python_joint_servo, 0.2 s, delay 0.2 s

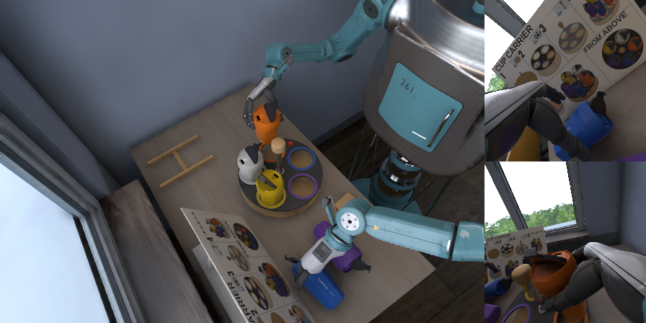R joints -9 28 20 124 64 -61 36, 422 -274 212, 24 78 -58, 96 -29 1, 74, tips 15 1 126, 21 90 126, 4 90 125. L joints 78 28 -99 85 39 -64 80, 567 143 108, -1 4 -100, -99 -11 0, 96, tips 15 12 123, 22 -104 125, 4 -106 125. Torso joints 420. Base. Camera 768 298 1015, -21 -51 -83, -83 54 -12
right.servo_j([-0.151, 0.491, 0.343, 2.157, 1.123, -1.056, 0.630])
right.gripper.move(0.074)
right.move_thumb(0.015, 0.001, 0.126)
right.move_index(0.021, 0.090, 0.126)
right.move_middle(0.004, 0.090, 0.125)
left.servo_j([1.355, 0.483, -1.726, 1.487, 0.673, -1.124, 1.402])
left.gripper.move(0.096)
left.move_thumb(0.015, 0.012, 0.123)
left.move_index(0.022, -0.104, 0.125)
left.move_middle(0.004, -0.106, 0.125)
torso.move(0.420)
base.move(0.000, 0.000, 0.000)

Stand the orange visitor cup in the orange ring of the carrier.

right.servo_j([-0.216, 0.391, 0.318, 2.049, 1.218, -0.923, 0.461])
right.gripper.move(0.059)
right.move_thumb(0.016, 0.033, 0.125)
right.move_index(0.020, 0.069, 0.126)
right.move_middle(0.004, 0.081, 0.124)
left.servo_j([1.355, 0.484, -1.726, 1.489, 0.672, -1.125, 1.403])
left.move_index(0.022, -0.106, 0.125)
left.move_middle(0.005, -0.107, 0.125)
